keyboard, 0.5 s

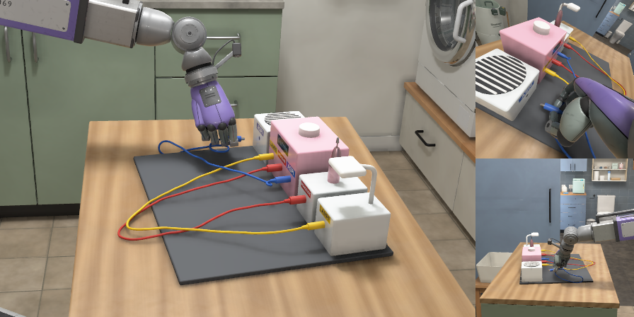R 9 634 1349, 22 95 24, 28 18 -94, 0, tips 18 35 105, 19 56 104, 7 33 70, -8 28 64, -17 31 56. Base. Camera 675, 2 44 90, 100 -4 0

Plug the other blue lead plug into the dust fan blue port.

> d27 f2 w7 i1 e3 l3
